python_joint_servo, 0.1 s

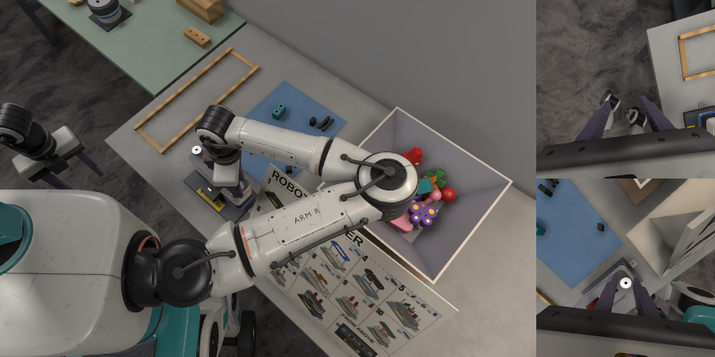R joints 103 70 -106 139 -90 84 -22, 303 -257 123, 0 0 -100, -100 0 0, 35. L joints 112 39 -115 131 -84 71 -51, 319 140 119, 0 0 -100, 67 -74 0, 70. Torso joints 363. Base. Camera -41 -391 900, 42 7 -90, 3 -100 -7
right.servo_j([1.800, 1.222, -1.845, 2.419, -1.566, 1.474, -0.388])
right.gripper.move(0.035)
left.servo_j([1.960, 0.682, -2.015, 2.291, -1.461, 1.235, -0.887])
left.gripper.move(0.070)
torso.move(0.363)
base.move(0.000, 0.000, 0.000)

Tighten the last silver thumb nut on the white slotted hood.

right.servo_j([1.786, 1.223, -1.830, 2.419, -1.568, 1.479, -0.650])
right.gripper.move(0.017)
left.servo_j([1.959, 0.682, -2.016, 2.291, -1.462, 1.234, -0.887])
